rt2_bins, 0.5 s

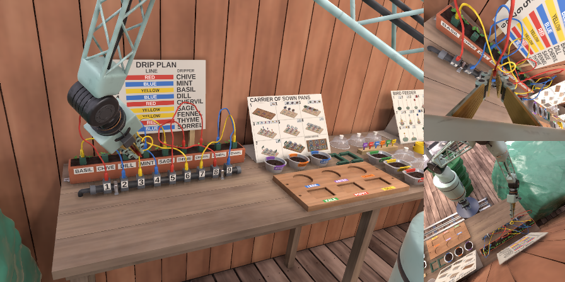R 477 -783 168, -35 -64 -68, -79 -20 58, 11. Base. Camera 593 164 602, -35 -85 -38, -93 36 6

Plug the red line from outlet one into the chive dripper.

0 176 107 135 110 56 119 255 128 128 128
